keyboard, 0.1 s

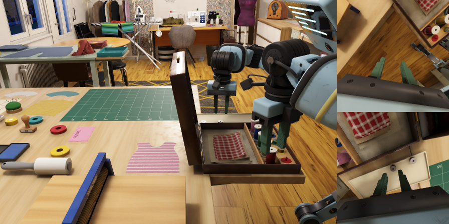R 200 458 1058, 1 100 1, -98 0 21, 29. L 234 341 571, 0 100 1, 88 0 48, 42. Base. Camera 523, -1 40 92, 100 3 0

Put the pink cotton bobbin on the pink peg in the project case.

R> f6 q2
